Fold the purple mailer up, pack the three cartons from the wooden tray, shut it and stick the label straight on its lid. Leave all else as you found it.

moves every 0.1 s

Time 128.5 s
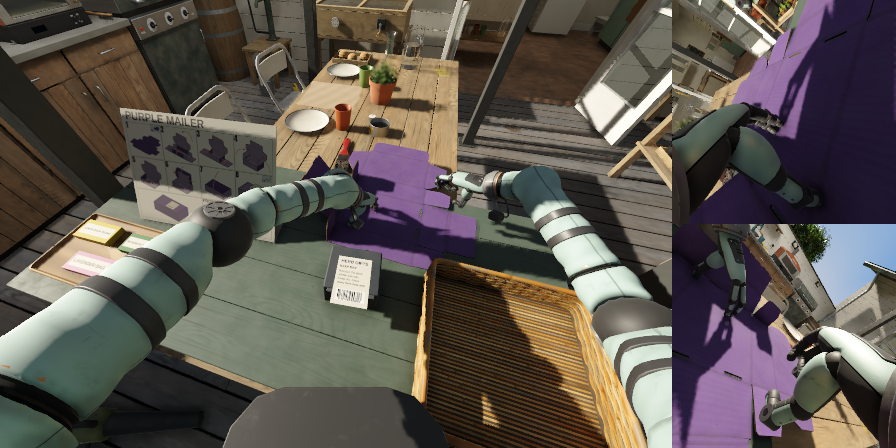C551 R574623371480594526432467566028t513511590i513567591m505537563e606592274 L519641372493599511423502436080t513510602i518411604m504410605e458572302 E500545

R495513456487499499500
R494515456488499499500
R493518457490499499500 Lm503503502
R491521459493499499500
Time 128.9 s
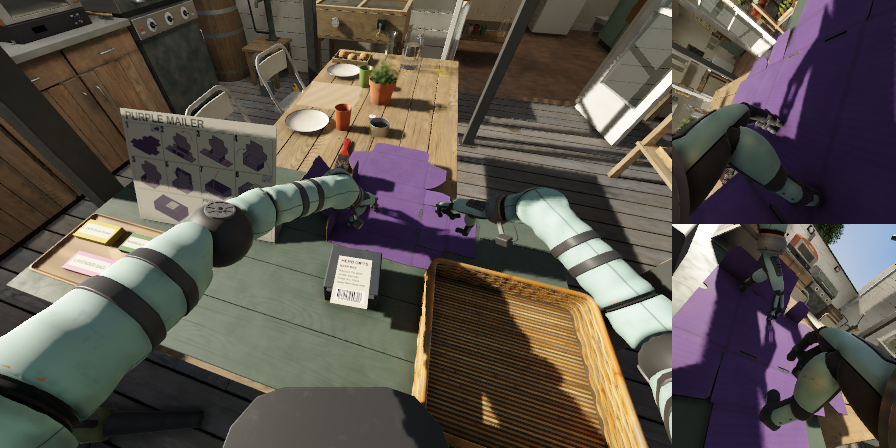C551 R572630351482598510431480570028t513511590i513567591m505537563e614592262 L519642372493599511423502436080t513510602i518411604m504410605e458572302 E500545

R488525462496499500500
R487526467
R492517480
R497505493 Lm502504502
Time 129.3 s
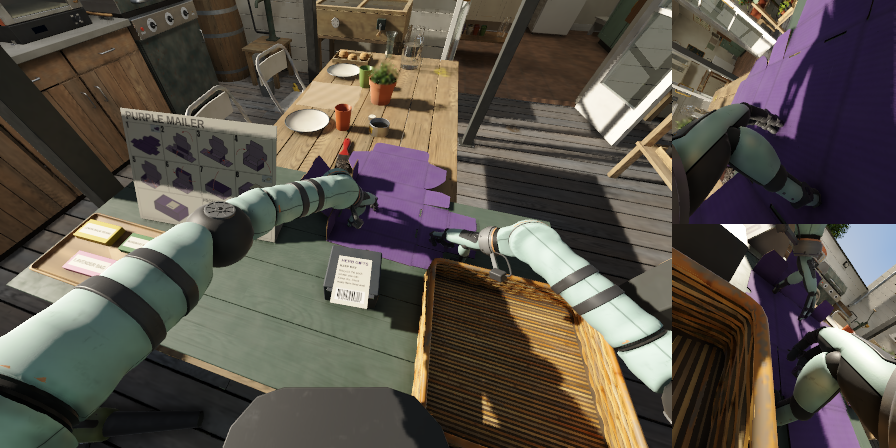C551 R567640338482598507431483570028t513511590i513567591m505537563e616596252 L519641372493599511423502436080t513509603i518411604m504409605e458572303 E500545

hold
hold
hold
hold
hold
hold
Lm503505502
hold
hold
hold
hold
hold
hold
hold
hold
hold
hold
Lm503506502
hold
hold
hold
hold
hold
Lm504506502
hold
hold
hold
hold
hold
hold
Lm503507502
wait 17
Lt501496501
Lt501496500
hold
Lm502508502
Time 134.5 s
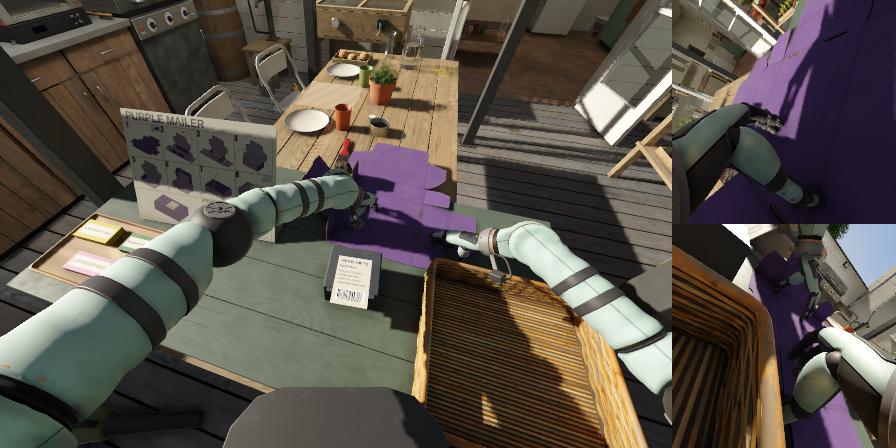C551 R567640337482598507431483570028t513511590i513567591m505537563e616596252 L519641372494599511423502436080t513510602i518411604m504410605e458572302 E500545

hold
hold
hold
hold
hold
Lm503507502
hold
hold
hold
hold
Lt502497501
hold
hold
hold
Lm504507502
hold
hold
hold
hold
hold
hold
hold
hold
Lt502497500
Lm503507502
hold
hold
hold
hold
hold
hold
hold
Lt503497501
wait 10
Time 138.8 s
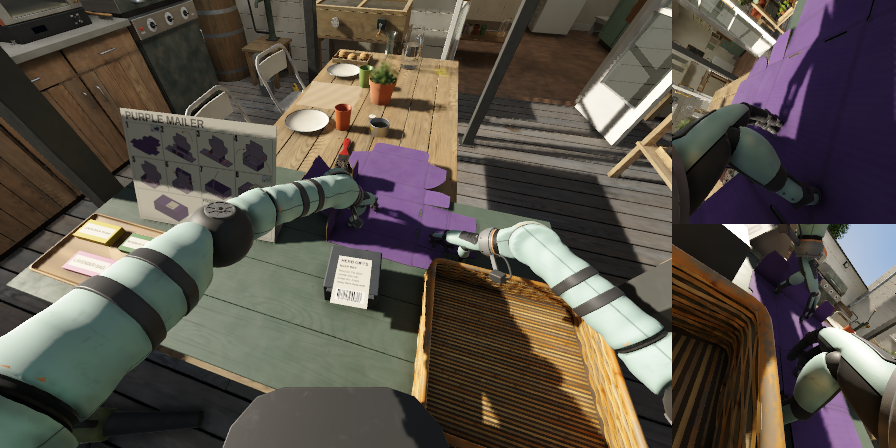C551 R567640337482598507431483570028t513511590i513567591m505537563e616596251 L519641372493599511423502436080t513509602i518411604m504410605e458572302 E500545

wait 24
Lm502507503
hold
hold
hold
hold
hold
Lm503506501
hold
hold
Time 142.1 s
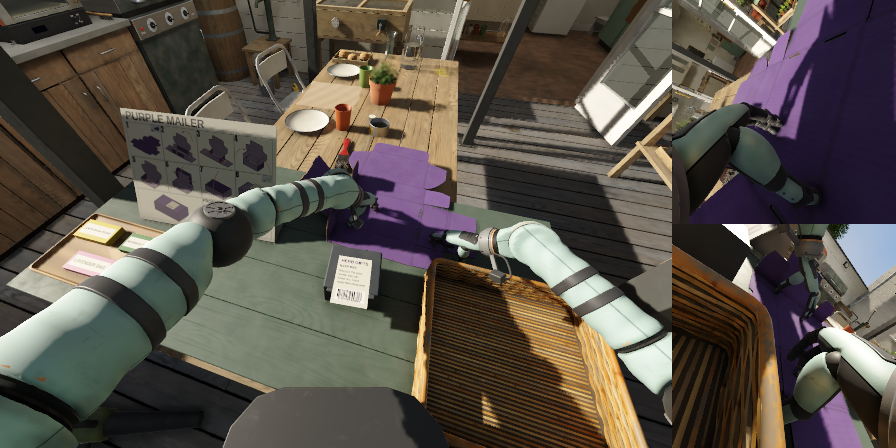C551 R567640337482598507431483570028t513511590i513567591m505537563e616596252 L519641372493599511423502436080t513509602i518411604m503410605e458572302 E500545

hold
hold
L499507495
L499498496
L498489496t504497500e493487506
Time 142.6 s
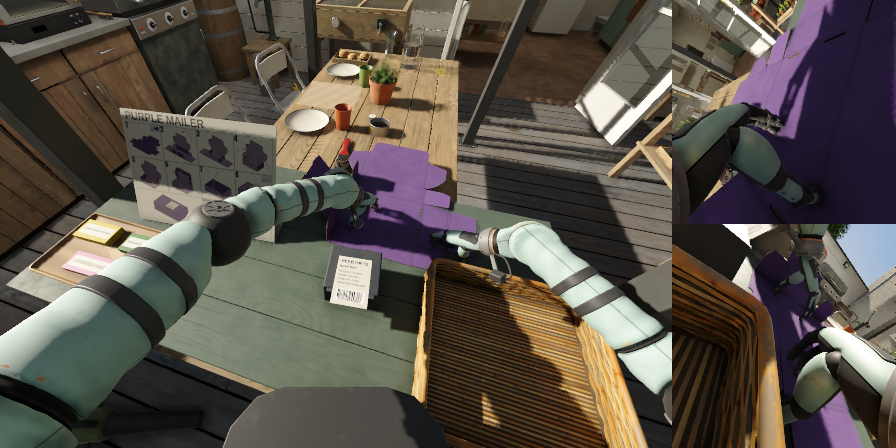C551 R567640337482598507431483570028t513511590i513567591m505537563e616596251 L519641371493599510423501436080t515507603i518411604m504411606e457571302 E500545

L497486497498499500500t500500501e493487506
R499499499 L497490497t498503501m499498499
R499505501500499500500 L497501497t497503501m498495499
R498511504 L498510498t498502500
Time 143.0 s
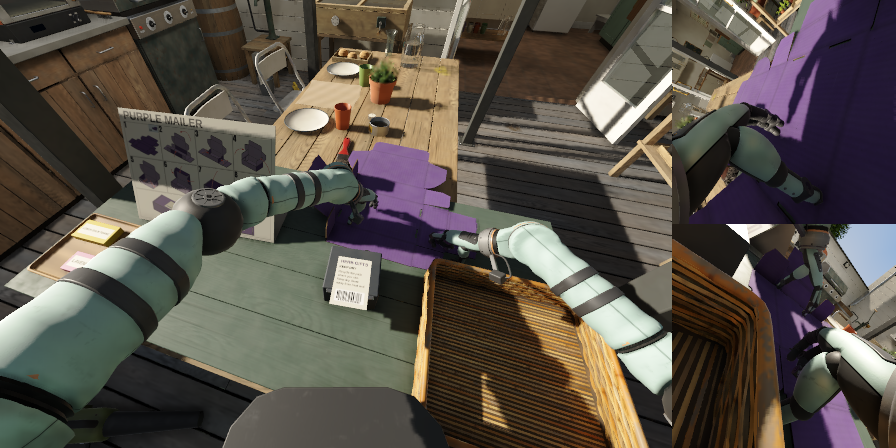C551 R567641337482598507430483570028t513511590i513567591m505537563e616596251 L518639370493599509424500436080t514509604i518411604m505413606e455568303 E500545

R497511504500499500500 L499513499t499501499
R495507502 L499510498m499499499
R493503502 L498509497m499497500
R491503503 Lt500501500
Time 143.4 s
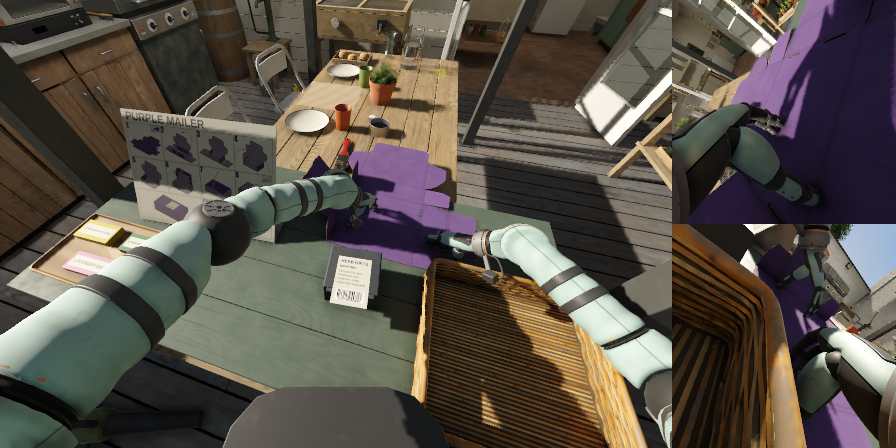C551 R566644340482598507430483569028t512511590i513567591m505537563e613598254 L518642372494599510424502436080t512510603i518411604m503412605e458571303 E500545

R492503504 L498507499498499501500
R493502503
R494501502 Lm500497501
R495499502 Lm501497501
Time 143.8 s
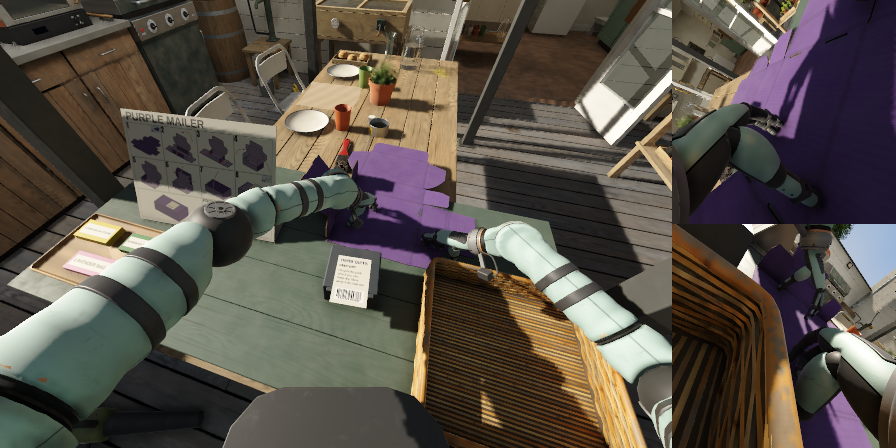C551 R564644341483598506430483569030t512509591i513567591m505537563e612599256 L518642372494599510424502435080t512510603i518411604m503412605e458572303 E500545

R495496502t502502500 L497507498m501496501
R494492503 Lt502501499
R494487503501501502500 Lm501495501
R494485503501501504500t502504498
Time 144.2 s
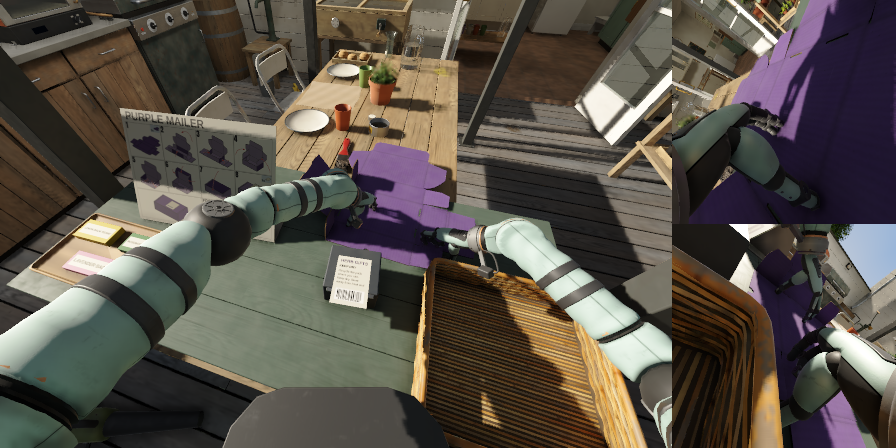C551 R563642341482598506430483569031t512508592i513567591m505537563e613598256 L518642372495599510424502435080t511510603i518411604m503412605e457571303 E500545

R491484503502500505500t501505498 Lt504501500m502495501
R489484504502500505500t501505498 Lt504499501
R488484505502501505500t501505498 Lt504497501
R485485506502501506500t501505498 Lt504496501m504497501
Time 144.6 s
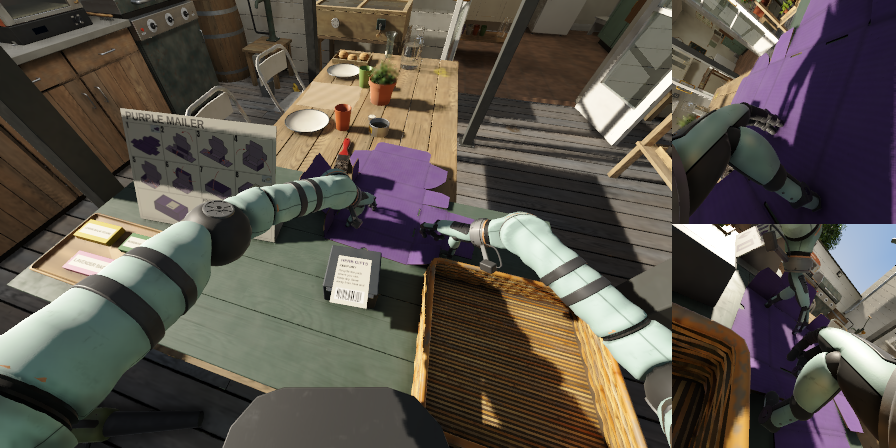C551 R560634342475597509431476569030t513509591i513567591m505537563e614597256 L518642372494599510424502435080t512512602i518411604m501409605e457571303 E500545

R482488508502501506500t501505498 Lt505495501
R479492509502501506500 Lm505499501
R475497510 Lt506495501
R472502511t499502499 Lt506495501i499500500m506502501
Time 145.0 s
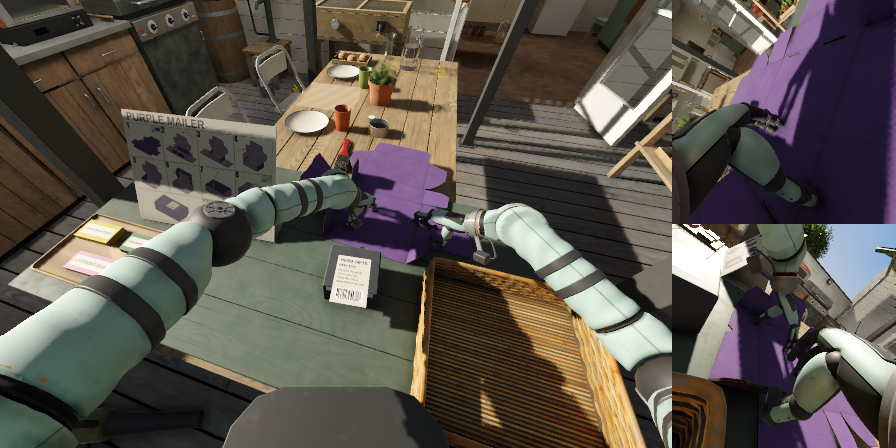C551 R553627345469594512434470569024t514515589i513567591m505537563e612597260 L517642373493599510424501435080t511509603i518411604m502405605e458572304 E500545

R471508512t499499500 Lt507495502m505504501
R472507513500500500500t499497501 Lt507494502m505505501
R474506510499500497500t499497501 Lm503506502
R475509508499500496500t499497501 Lt504494501
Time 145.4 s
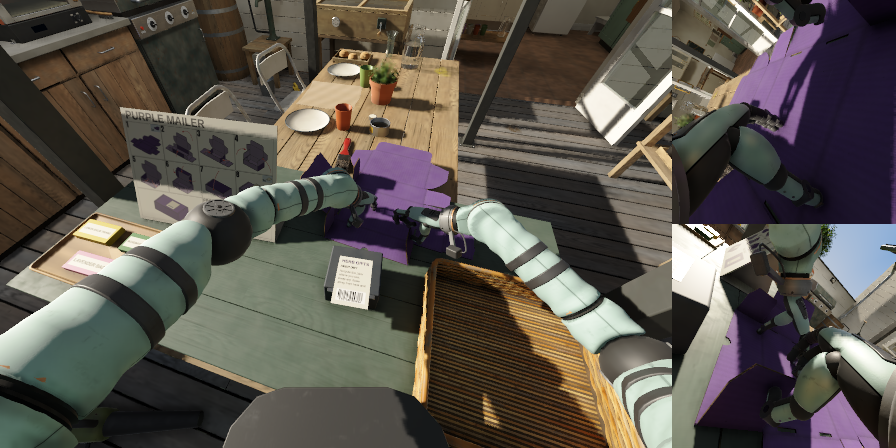C551 R541631348471595510433472569026t513513590i513567591m505537563e606600266 L518641372494599509424501435080t514510603i517411604m505407604e458571302 E500545

R478512507499500495500t499497500 Lm501506502
R482516506498500495500t500498500 Lt504495500m501507502
R486518505499500496500 Lt504496500m501508502
R489517504500500497500 Lt503497500m501509502
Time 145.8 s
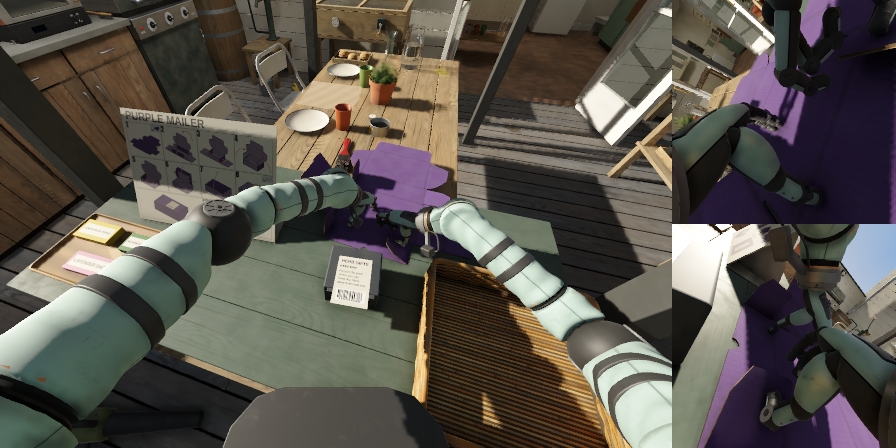C551 R533638351478597508431478569028t512511590i513567591m505537563e598602271 L518641372494599509424501435080t514509603i517411604m504407605e458571302 E500545

R494515502 Lt504497500
R497512501 Lt503497500m502510502
hold
R499506501 Lm502511502
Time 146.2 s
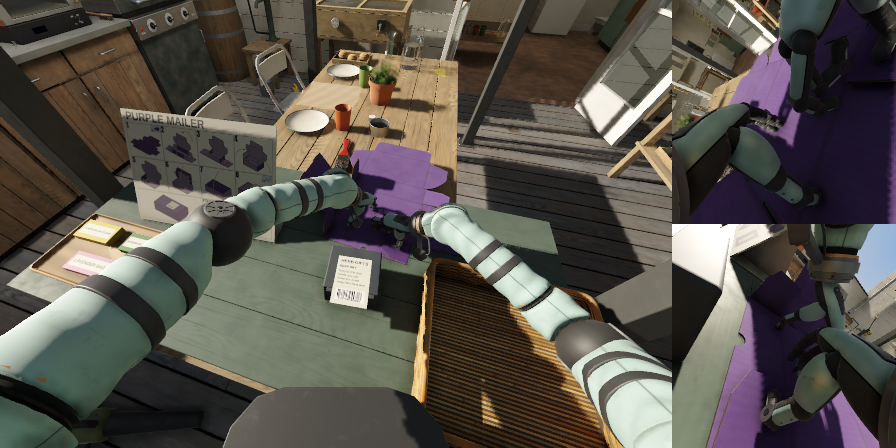C551 R532641352479597508431479569027t512512590i513567591m505536563e596603272 L518642372494599509424501435080t513509602i517411604m503407605e458571303 E500545

Rt501498500
R498506501 Lm502511503
hold
Rt501498501
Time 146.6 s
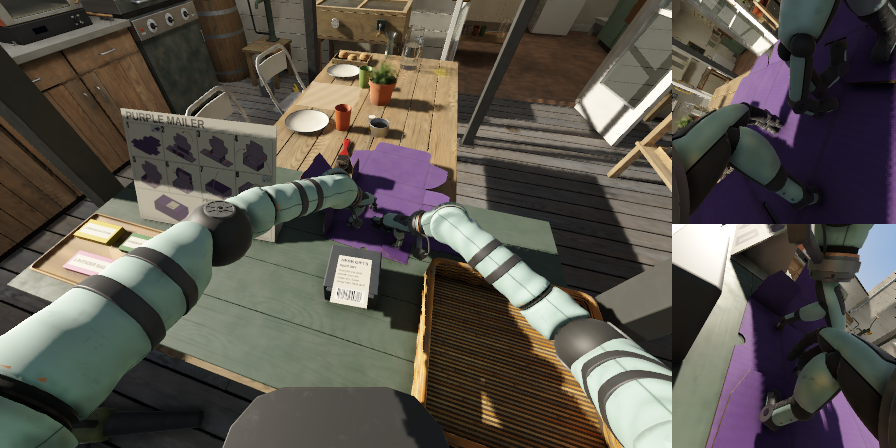C551 R531641352480598508431480569028t513511590i513567591m505537563e596603273 L518641372494599510424502435080t514508602i517411604m504410605e458571303 E500545

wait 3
R499505501
R500498500 Lt503498501
R502488499
R509475498501500504500t500499500 Lt502498501m501508502
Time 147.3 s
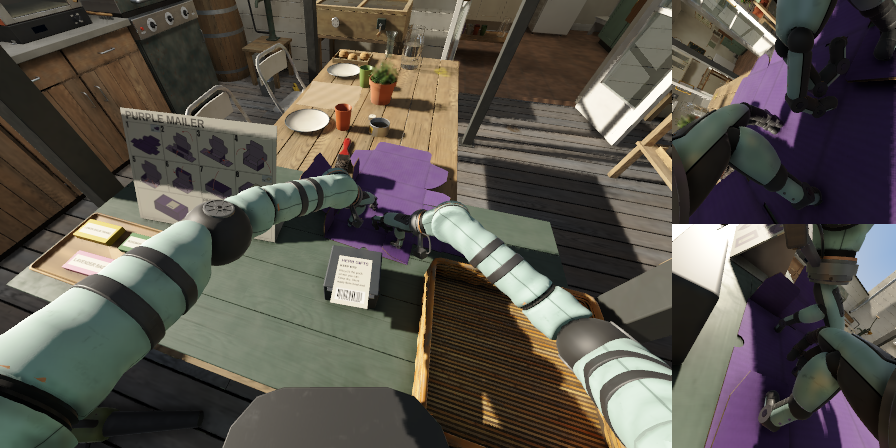C551 R532639351480598508431480569029t513510591i513567591m505536563e597602272 L519641372495599510424502435080t514509602i517411604m504412605e458571303 E500545

R515467495502500506500
R519466493502500507500
R522468496502501506500t500501499 Lt501497500m500506502
R523475514503501503500e508490502 Lt501497500
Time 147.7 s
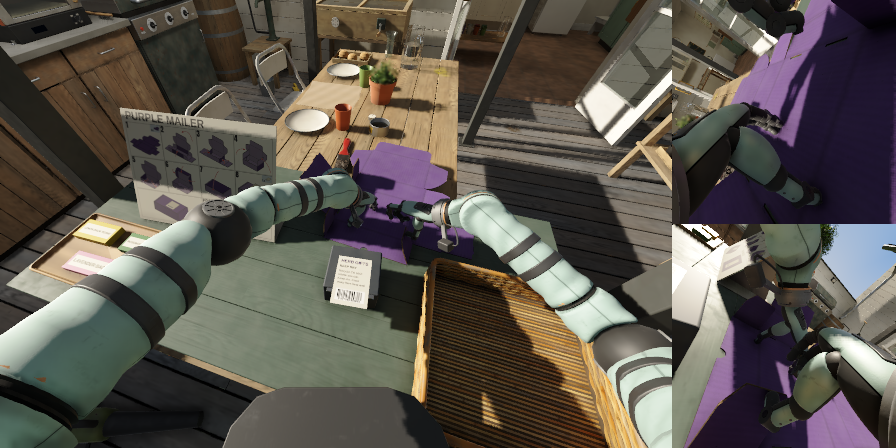C551 R540625350471595511433472569030t513510591i513567591m505536563e606597268 L518641372494599510424502435080t514509603i517411604m504412605e458571303 E500545

R524484533504500500500e496491515 Lt501497500
R529494538506500498500 Lm501506502
R535503535509501497500
R539506533511501496500 Lt500498500m501505502
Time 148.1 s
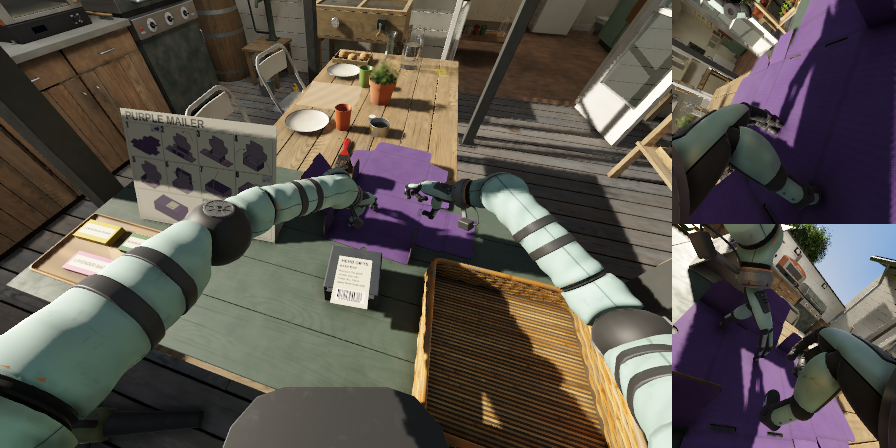C551 R553622364472594520433466566028t513511590i513567591m505536563e604594273 L519641372495599510424502435080t514509602i517411604m504412605e458571303 E500545

R540507533511501496500
R540507533511502496500
R540508534511502495500 Lm501504502
R540511533511502494500
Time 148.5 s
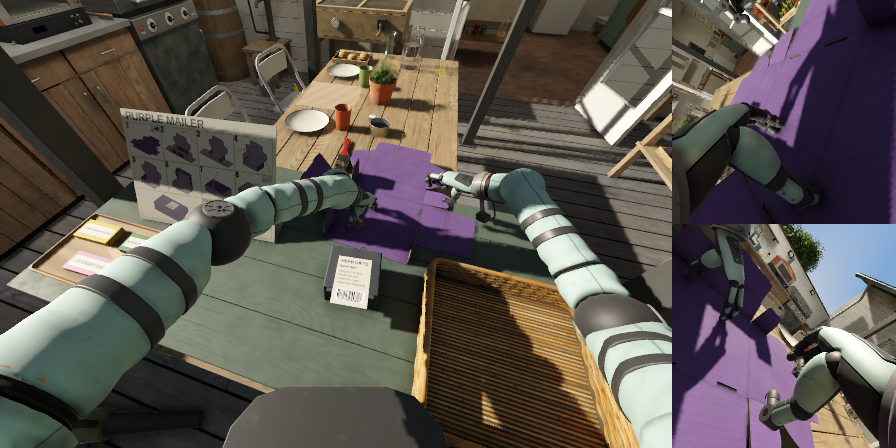C551 R568624377477591534432460562028t513511590i513567591m505536563e599593279 L518641372495599510424502435080t514509602i517411604m503412605e458571303 E500545

R538516529510502494500
R529529517504503490500 Lt499497501
R520538506498505486500 Lm501503502
R511526501497504489500
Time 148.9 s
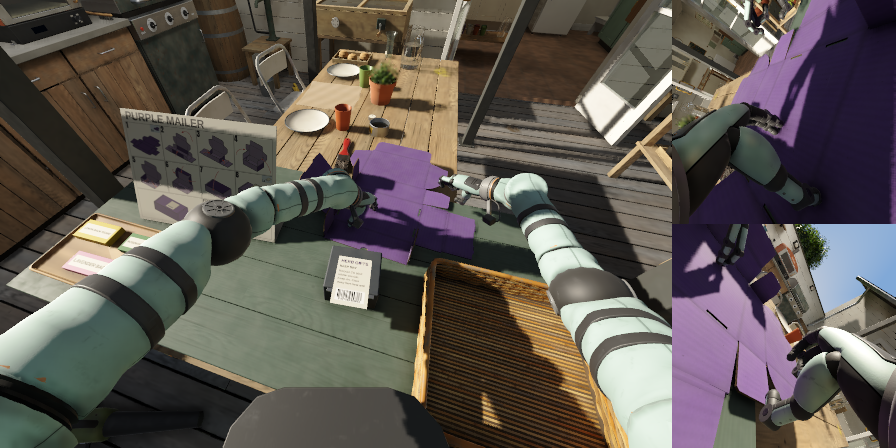C551 R583634387488589543430462560028t513511590i513567591m505536563e592590287 L519641372495599510424502435080t514509602i517411604m503412605e458571303 E500545

hold
R500501501 Lm501502501
hold
Lm501502501
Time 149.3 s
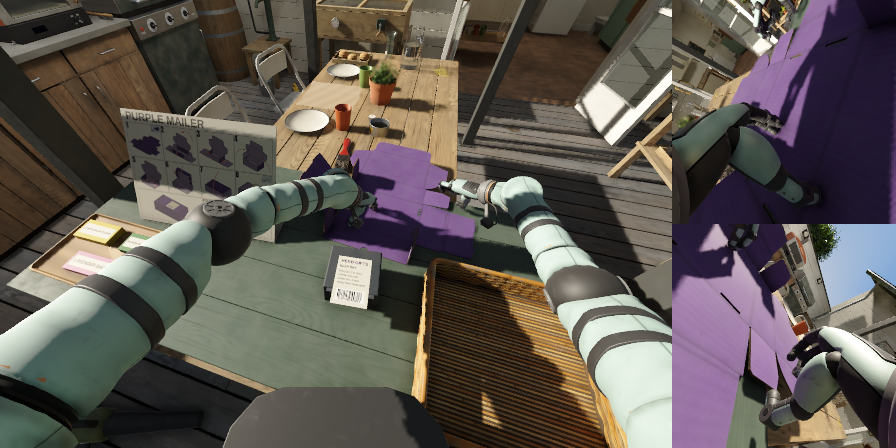C551 R585638387495591542429468562028t513511590i513567591m505536563e591589288 L518641372494599509424502435080t514508602i517411604m503412605e458571303 E500545

R499500500 Lt499498500m501501502
Lm501501502
hold
hold
hold
Lt498498500m501500501
hold
hold
hold
hold
hold
Lm501499501
hold
hold
hold
hold
hold
Lt498498500m501498501
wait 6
Lm501497501
hold
Lt497498500
hold
hold
hold
hold
hold
Lm501496501
hold
hold
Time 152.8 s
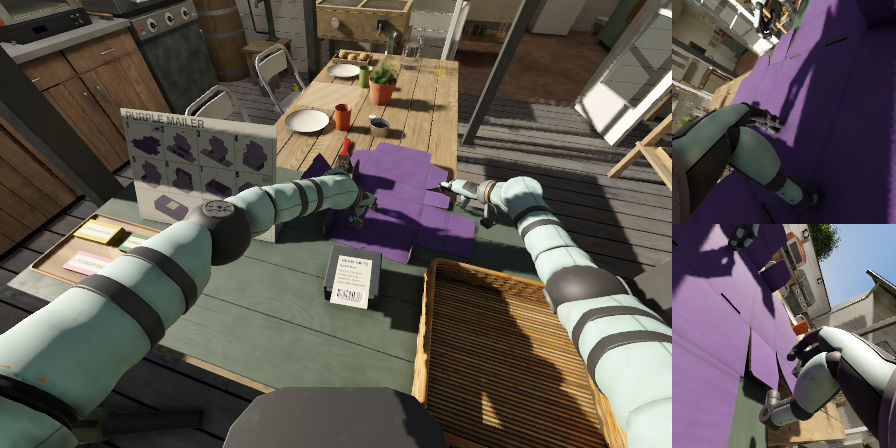C551 R585638388495591542429468563028t513511590i513567591m505536563e592589288 L519641372495599510424502435080t513508602i517411604m503411605e458571303 E500545

L498508498498501502500
hold
Lm501495500
Lt499498501
hold
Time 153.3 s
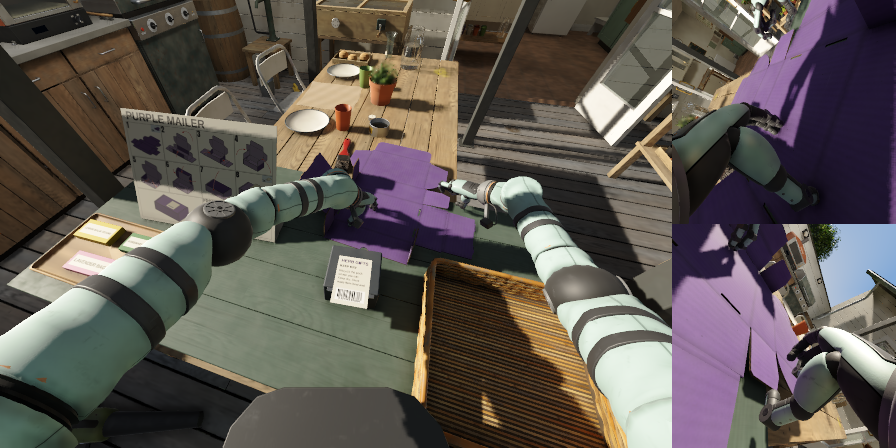C551 R585638388495591542429468563028t513511590i513567591m505536563e592589288 L519641372495599510424502435080t512508602i517411604m504411606e458571303 E500545

hold
Lm501494500
Lt499498500
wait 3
Lt500499500m501494499
hold
hold
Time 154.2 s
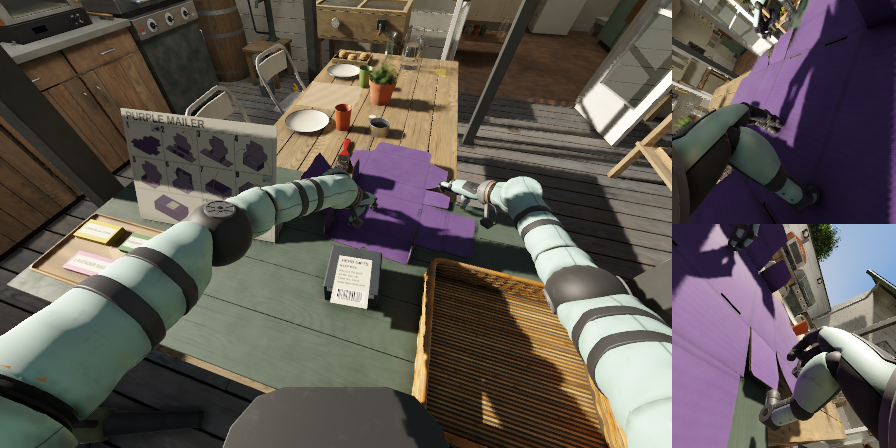C551 R585638388495591542429468563028t513511590i513567591m505536563e592589288 L518642372494599509424502435080t513507602i517411604m504411605e458571303 E500545

Lm500494500
hold
hold
Lm500493500
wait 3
Lt501499500
hold
Lm500493501
hold
hold
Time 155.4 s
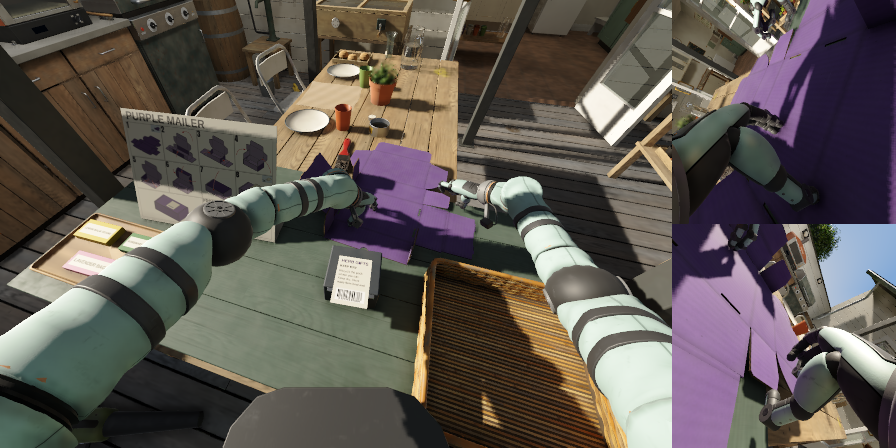C551 R585638388495591542429468563028t513511590i513567591m505536563e592589288 L518641372495599510424502435080t513507602i517411604m504411605e458571303 E500545

hold
hold
Lm500492499
hold
Lt501499501
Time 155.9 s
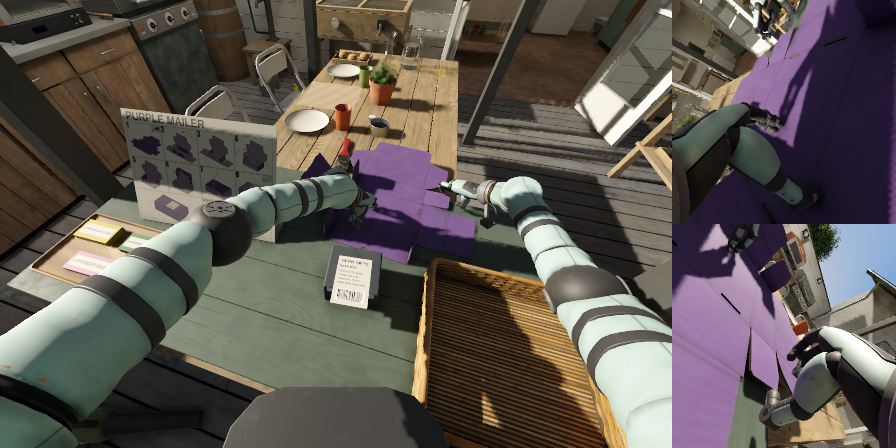C551 R585638388495591542429468563028t513511590i513567591m505536563e591589288 L518642372494599509424502435080t513508602i517411604m503408605e458571303 E500545

hold
Lm500497500
Lm501499500
Lt502498500m501500500
Lt502499500m501501500
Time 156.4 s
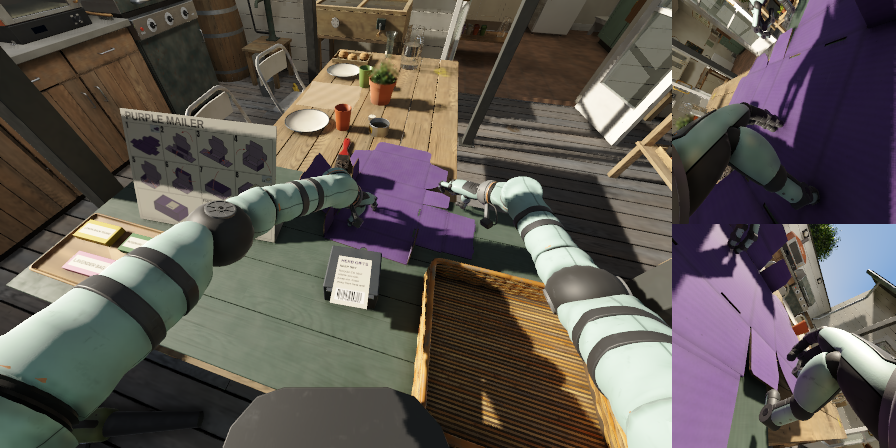C551 R585639387495591541429468563028t513511590i513567591m505536563e591589288 L518642372494599509424501435080t513507602i517411604m503405604e458571302 E500545

Lm501502500
R499499500 L498507497i501500500m501503501
Lm501504501
Lm501505502
Lm501506502
Lm501507502
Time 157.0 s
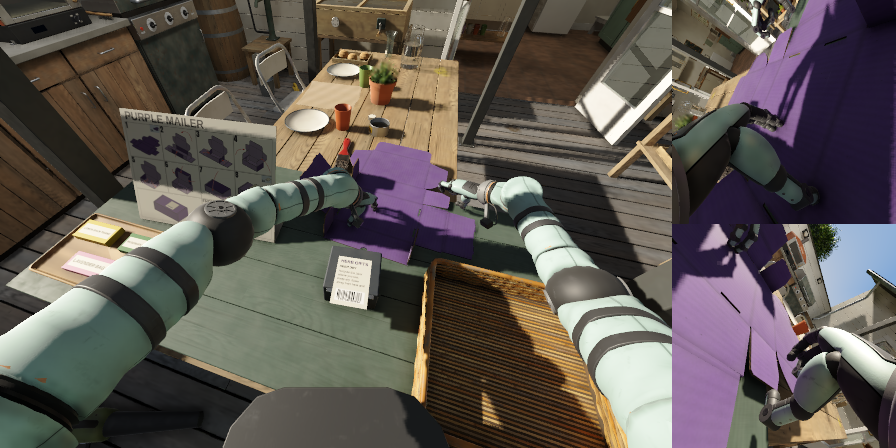C551 R585639387495591541429468563028t513511590i513567591m505536563e592590287 L518642371493599508424500435080t513508602i518411604m503405604e458571302 E500545

Lm501508502
Lm501509503
Li500502500m501510503
Lt503498500i500503501m501511503
Li500504501m501511503
Li500505502m501512503
Li500507502m501513503
Lt503498501i500508502
Lm501514503
R499499499499501500500 L497503496i500508502m501514503
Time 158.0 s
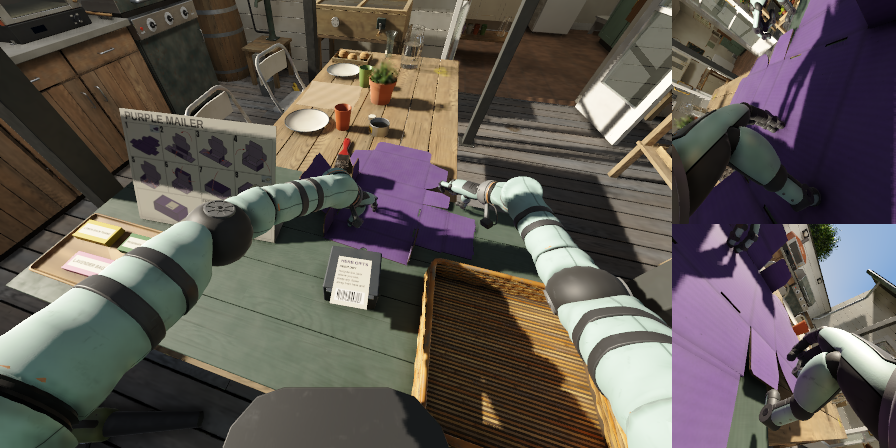C551 R585639387495591541429468563028t513511590i513567591m505536563e591590287 L519642372494599509424502435080t513509602i518414605m503408605e458571302 E500545

R498499498498503501500 L497493496i500508502m501514502
R497499498497503501500 L498487496499497502500i500508502m501514502
R497498498498502501500 L501488496501490503500t498502501i500499500m500504500
R499499497 L503496496502487503500t497504501i500491498m500493499
